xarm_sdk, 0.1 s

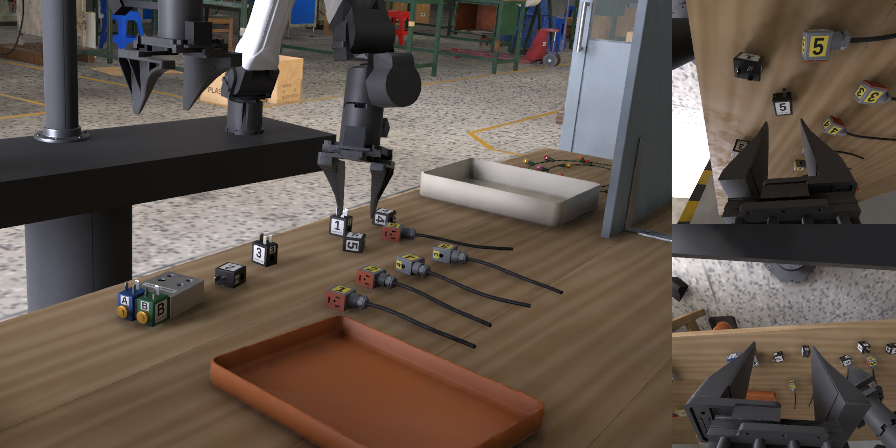R 270 -34 966, 4 -1 -100, 5 100 -1, 75. L 436 189 822, 13 -21 -97, 85 52 0, 43. Camera 1243 -747 1170, -64 71 -29, 73 68 7
right.set_servo_cartesian([270.2, -34.3, 965.6, -179.7, 2.1, 177.4])
right.set_gripper_position(850)
left.set_servo_cartesian([435.9, 189.2, 822.3, 179.8, 14.3, 121.3])
left.set_gripper_position(487)

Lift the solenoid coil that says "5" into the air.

right.set_servo_cartesian([270.2, -34.2, 965.6, -179.7, 2.1, 177.4])
left.set_servo_cartesian([437.5, 188.5, 803.6, 179.7, 14.5, 121.5])
